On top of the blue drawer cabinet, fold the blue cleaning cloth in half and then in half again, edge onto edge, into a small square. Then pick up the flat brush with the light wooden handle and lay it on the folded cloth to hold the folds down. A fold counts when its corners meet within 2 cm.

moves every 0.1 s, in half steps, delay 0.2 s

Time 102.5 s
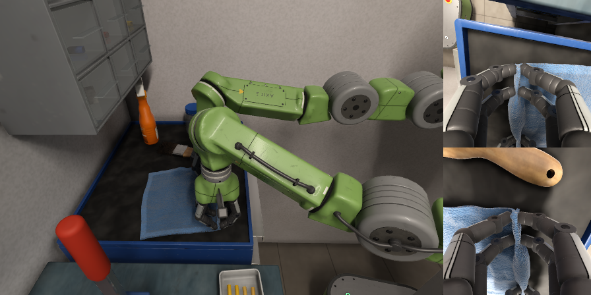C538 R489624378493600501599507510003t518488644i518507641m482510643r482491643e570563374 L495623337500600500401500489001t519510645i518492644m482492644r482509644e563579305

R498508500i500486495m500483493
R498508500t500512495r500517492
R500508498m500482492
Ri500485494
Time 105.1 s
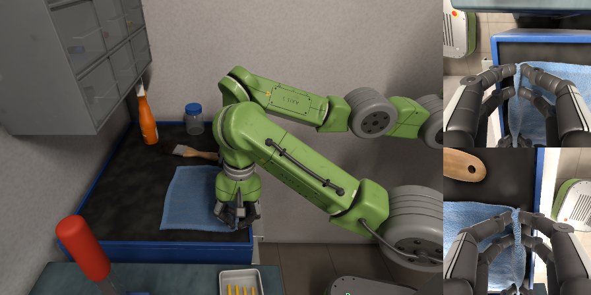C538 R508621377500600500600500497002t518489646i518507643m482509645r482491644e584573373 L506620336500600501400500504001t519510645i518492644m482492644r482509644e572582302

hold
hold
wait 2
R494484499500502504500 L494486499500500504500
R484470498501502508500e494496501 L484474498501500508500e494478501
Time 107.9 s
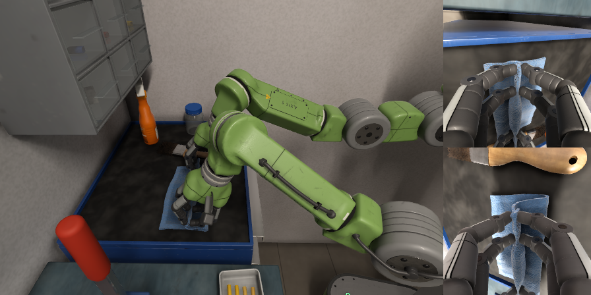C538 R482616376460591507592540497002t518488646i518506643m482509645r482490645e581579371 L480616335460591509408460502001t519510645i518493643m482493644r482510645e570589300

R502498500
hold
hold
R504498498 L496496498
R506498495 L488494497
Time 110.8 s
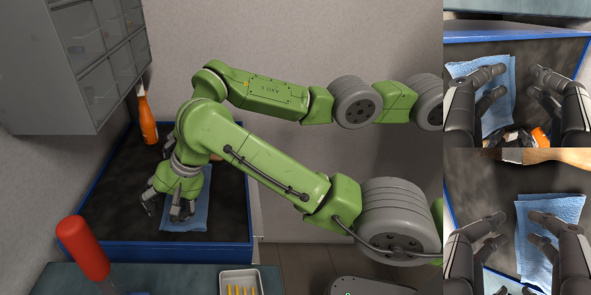C538 R470610376460591508592540500033t518475647i518524647m482524647r482475647e572565370 L468609334460591509408460502034t518525647i518475647m482475646r482525647e562579301

R506494503514470498500 L591484470
R506494503516466500500 L599482469
R506492503514466500500 L601484467
R504492504514466498500 L601486463
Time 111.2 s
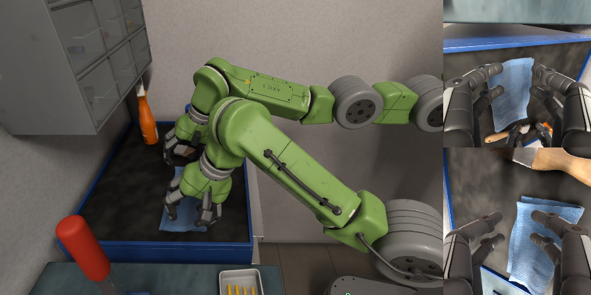C538 R470609377459591508590538522038t518473647i518527647m482527647r482473647e573565371 L485606329459591509409459502038t518527647i518473647m482473646r482527647e574589297

R504494504514466498500 L598488457
R504494502514466500500 L593492450
R506496503514466500500 L588496442
R504494504516466498500 L586498440
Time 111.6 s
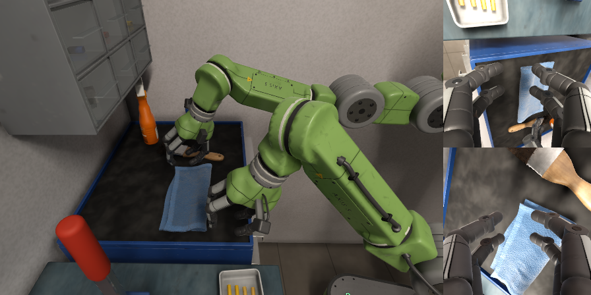C538 R471608378458591507581534547038t518473647i518527647m482527647r482473647e573565372 L505604321459591510409459502038t518527647i518473647m482473646r482527647e588595290

R504496504516466498500 L576500445
R504496504514466498500 L563500453
R505498506514466498500 L548500463
R505496506514466500500 L533500474
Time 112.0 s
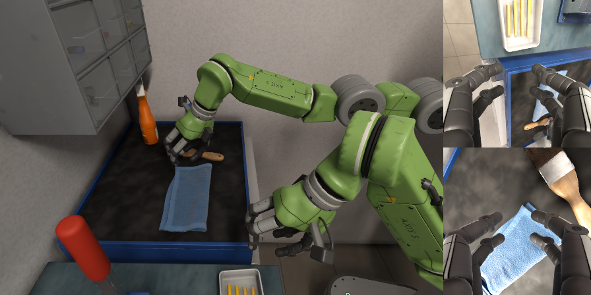C538 R471607378457590506567527570038t518473647i518527647m482527647r482473647e574565372 L521603309459591510409459502038t518527647i518473647m482473646r482527647e602598283

R504498504514466500500 L519500488
R504502504514466498500 L508500497
R505504506514466498500
R505508508514466498500
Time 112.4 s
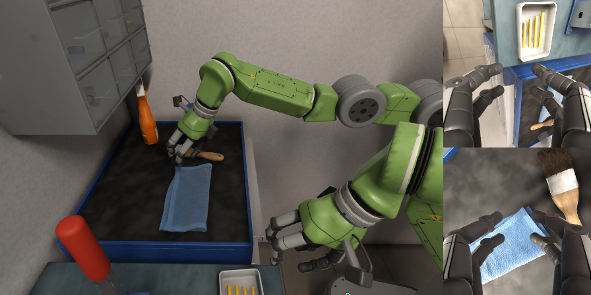C538 R471607379456590505547518586038t518473647i518527647m482527647r482473647e575565373 L527603304460591509409460502038t518527647i518473647m482473646r482527647e606598281

R507512507514466500500
R507514505514468500500
R507512505514472498500
R504510504512476499500
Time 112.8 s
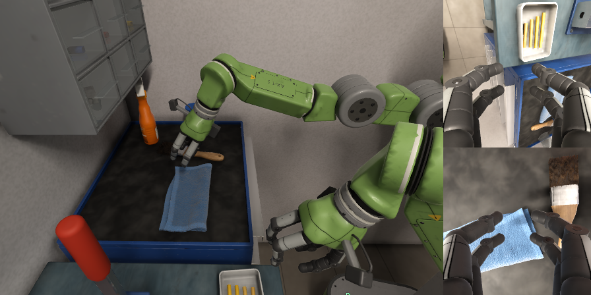C538 R472609380456590503524508597038t518473647i518527647m482527647r482473647e576567374 L527603304460591509408460502038t518527647i518473647m482473646r482527647e606598281

R504508504508482499500
R504506502504486500500
R502500502
hold
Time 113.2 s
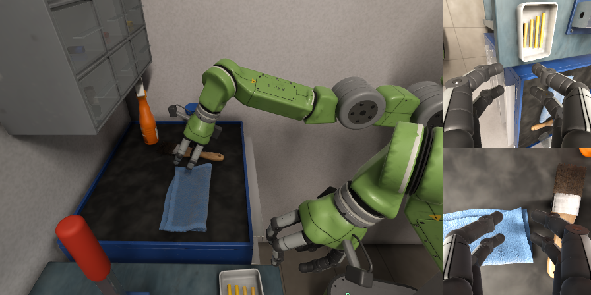C538 R472612381457590503508501600038t518473647i518527647m482527647r482473647e576568375 L527603304460591509408460502038t518527647i518473647m482473646r482527647e606598281

hold
hold
hold
R504510502502500502500
R504522502
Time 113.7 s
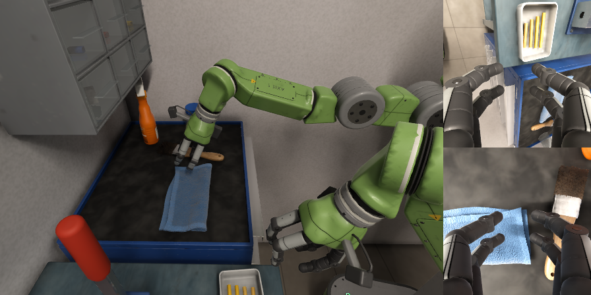C538 R472612381457590502506500600038t518473647i518527647m482527647r482473647e576567375 L527603304460591509408460502038t518527647i518473647m482473646r482527647e606598281

R502530502
R502528502
R502526504
R504524504
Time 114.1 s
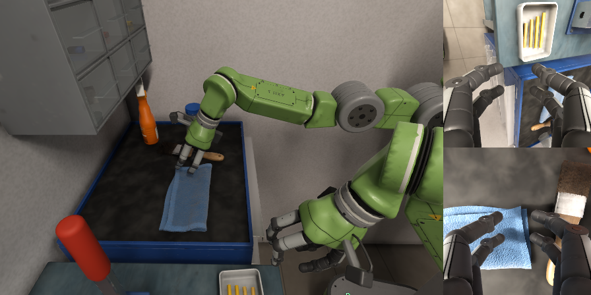C538 R472617382456590503506500600038t518473647i518527647m482527647r482473647e577571375 L527603304460591509408460502038t518527647i518473647m482473646r482527647e606598281

R502512502
hold
R504500500
hold
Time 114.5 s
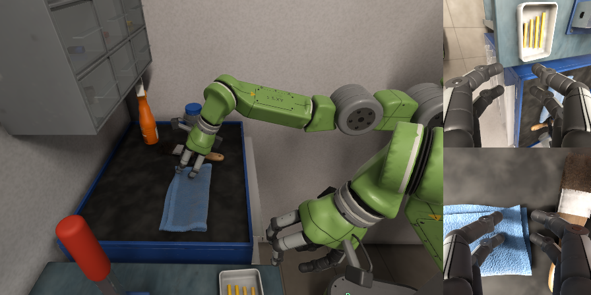C538 R472621382456590503506500600038t518473647i518527647m482527647r482473646e577572375 L527603304460591509408460502038t518527647i518473647m482473646r482527647e606598281

Rr500501500
R502504500
R502506500
R502506502
R502508502t500502500i500497500m500498500r500502501
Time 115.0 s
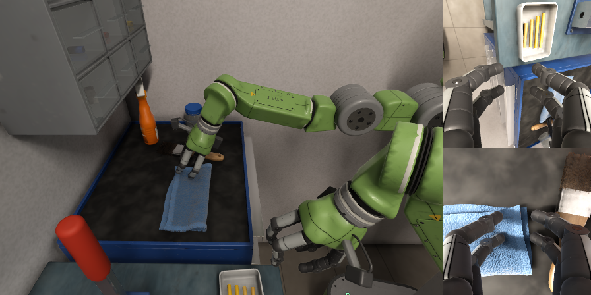C538 R472621382456590503506500600038t518473647i518527647m482527647r482473646e577572375 L527603304460591509408460502038t518527647i518473647m482473646r482527647e606598281

R504508500t500504499i500495499m500495499r500504500
R504510496t500508498i500489497m500489497r500510498
R501510494t500503500i500497500m500497500r500503500
R502508496502498500500t500502500i500497500m500498500r500503500
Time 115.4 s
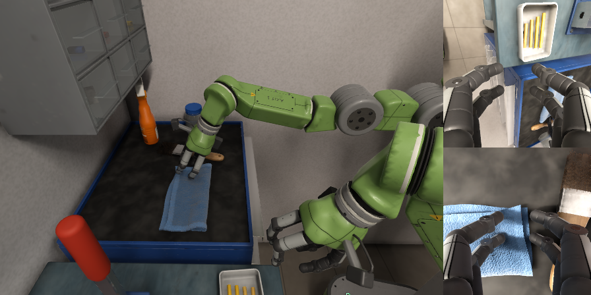C538 R472621381456590503506500600031t518476646i518524646m482524646r482475646e577572375 L527603304460591509408460502038t518527647i518473647m482473646r482527647e606598281

R504508496t500506499i500491498m500491498r500509499
R504508496t500503501i500497501m500497501r500501502
R504508496t500503501i500498501m500498501r500501502
R502506496t500503501i500499502m500498502r500501502
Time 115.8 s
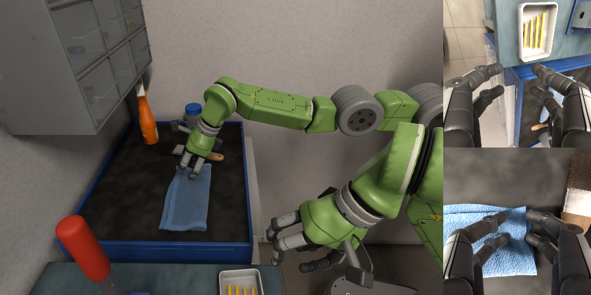C538 R472621380456590503506500600016t518483646i518515645m482516645r482482645e577572374 L527603304460591509408460502038t518527647i518473647m482473646r482527647e606598281

R501508494r500501502
R501508494t500505500i500495500m500495500r500501502
R503508492m500495500r500502502
R501508492t500505500i500494500m500493499r500502501
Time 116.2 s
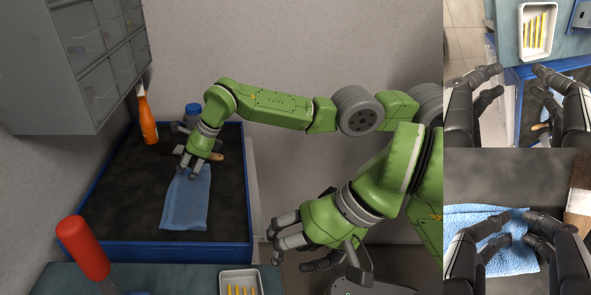C538 R472621379456590503506500600012t518486647i518514647m482515647r482486645e577572373 L527603304460591509408460502038t518527647i518473647m482473646r482527647e606598281

R501508492t500505500i500495500m500493499r500502501
R503508494t500505500i500495500m500492499r500502502
Rt500505500i500494500m500497499
R502512496t500505500i500495500r500503501
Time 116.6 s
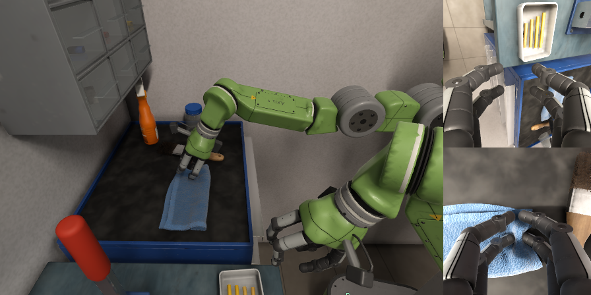C538 R472621378456590503505499600000t518492647i518508647m482514648r482489645e577572373 L527603304460591509408460502038t518527647i518473647m482473646r482527647e606598281

Rt500506500i500493500m500496498r500504501
R502514498t500503498i500495498m500491497r500501500
R502514500t501509495i500486493m500482493r500509496
Rt501516491i500477487m500472488r500518491
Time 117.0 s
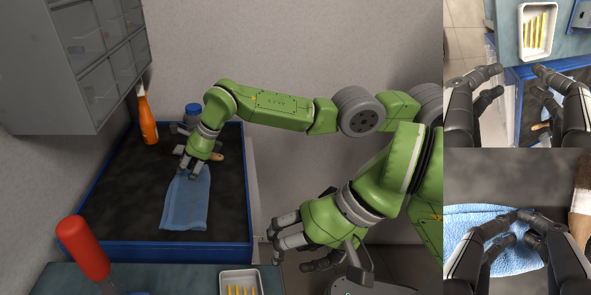C538 R472621377456590503505499600000t518495648i518507649m482516649r482492646e577572373 L527603304460591509408460502038t518527647i518473647m482473646r482527647e606598281

Rt500520489i500472483m500467484r500524488
hold
Rt500519490
R502498500
R501490492
R500482484
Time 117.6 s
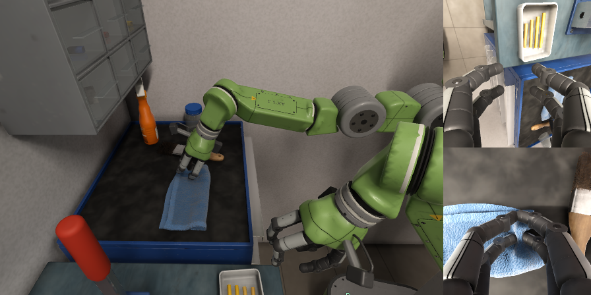C538 R472621377456590503505499600000t518496647i518506648m482513648r482493645e576572373 L527603304460591509408460502038t518527647i518473647m482473646r482527647e606598281

R501468476
R502458468
R501456458502500500500
R501462452504500500500
